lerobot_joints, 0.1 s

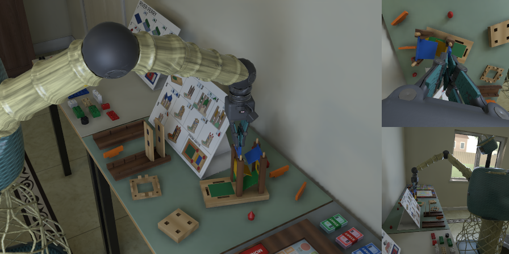R joints 134 34 25 92 -50 -59 -51, 809 -345 230, 1 0 -100, -97 23 -1, 4. Torso joints 611. Base. Camera 216 -1400 1140, 31 75 -58, 92 -39 -2
{"j1.pos": 133.7, "j2.pos": 33.7, "j3.pos": 24.6, "j4.pos": 91.8, "j5.pos": -49.8, "j6.pos": -58.6, "j7.pos": -51.4, "grip.pos": 4, "t1.pos": 610.8, "forward.pos": 0.0, "left.pos": 0.0, "turn_left.pos": 0.0}

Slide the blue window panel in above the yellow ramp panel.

{"j1.pos": 133.5, "j2.pos": 33.7, "j3.pos": 24.6, "j4.pos": 91.8, "j5.pos": -49.8, "j6.pos": -58.5, "j7.pos": -51.3, "grip.pos": 0, "t1.pos": 610.9, "forward.pos": 0.0, "left.pos": 0.0, "turn_left.pos": 0.0}
